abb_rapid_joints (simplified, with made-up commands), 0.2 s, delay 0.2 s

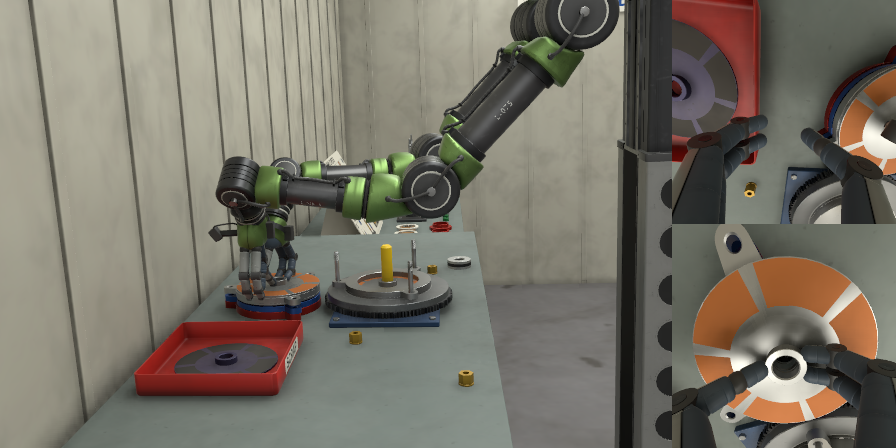R joints -15 37 56 35 -73 115, 680 3 50, 0 -1 -100, -26 -97 1, 31, tips 0 -23 127, 12 24 130, -12 25 130. L joints 3 36 64 43 -99 94, 680 178 94, 0 -4 -100, 0 -100 4, 36, tips 0 27 145, 12 -26 147, -12 -26 146. Torso joints 673. Base. Camera 301 1611 519, 15 -97 -20, -99 -14 -6
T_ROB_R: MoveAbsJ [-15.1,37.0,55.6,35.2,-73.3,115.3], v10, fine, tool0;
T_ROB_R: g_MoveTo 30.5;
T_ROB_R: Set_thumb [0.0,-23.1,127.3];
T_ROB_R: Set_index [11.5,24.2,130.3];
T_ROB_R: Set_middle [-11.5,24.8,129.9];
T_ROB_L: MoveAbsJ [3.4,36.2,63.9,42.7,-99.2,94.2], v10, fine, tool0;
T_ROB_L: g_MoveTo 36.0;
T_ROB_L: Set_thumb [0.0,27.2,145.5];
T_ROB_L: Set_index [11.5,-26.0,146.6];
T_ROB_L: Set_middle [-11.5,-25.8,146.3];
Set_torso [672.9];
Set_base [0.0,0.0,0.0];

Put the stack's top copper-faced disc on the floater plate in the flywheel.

T_ROB_R: MoveAbsJ [-15.9,37.5,59.4,32.0,-77.4,119.5], v80, fine, tool0;
T_ROB_R: g_MoveTo 14.9;
T_ROB_R: Set_thumb [0.0,-2.6,114.7];
T_ROB_R: Set_index [11.5,6.1,121.7];
T_ROB_R: Set_middle [-11.5,6.5,121.5];
T_ROB_L: MoveAbsJ [3.4,36.0,64.3,42.7,-99.4,94.3], v10, fine, tool0;
T_ROB_L: g_MoveTo 36.6;
T_ROB_L: Set_thumb [0.0,28.0,145.8];
T_ROB_L: Set_index [11.5,-26.6,146.6];
T_ROB_L: Set_middle [-11.5,-25.9,146.2];
Set_base [0.1,0.0,0.0];
